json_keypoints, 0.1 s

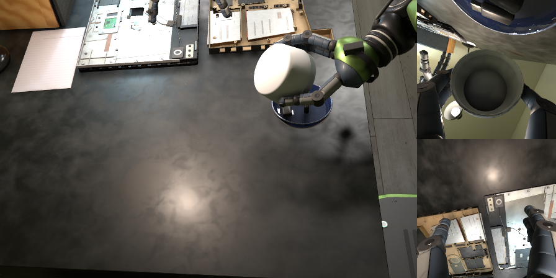R 600 -222 118, 0 0 -100, 100 0 0, 126, tips 0 -75 146, 12 74 147, -12 74 147. L 411 -49 107, 98 6 -19, -10 97 -22, 92, tips 0 55 146, 12 -55 147, -12 -53 147. Camera 414 640 720, 14 -65 -74, -99 -10 -10
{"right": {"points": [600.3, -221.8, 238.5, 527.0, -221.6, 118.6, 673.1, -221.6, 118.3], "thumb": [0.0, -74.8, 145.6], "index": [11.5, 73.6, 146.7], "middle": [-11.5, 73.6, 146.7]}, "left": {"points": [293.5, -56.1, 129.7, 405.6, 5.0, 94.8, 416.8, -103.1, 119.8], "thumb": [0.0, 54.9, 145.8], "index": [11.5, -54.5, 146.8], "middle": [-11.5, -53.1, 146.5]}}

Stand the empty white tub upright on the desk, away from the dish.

{"right": {"points": [600.1, -221.6, 238.5, 526.9, -221.6, 118.6, 673.0, -221.6, 118.4]}, "left": {"points": [299.8, -34.4, 152.6, 412.9, 14.4, 113.0, 413.4, -82.2, 113.4], "thumb": [0.0, 45.9, 145.9], "index": [11.5, -45.6, 146.8], "middle": [-11.5, -46.8, 146.9]}}
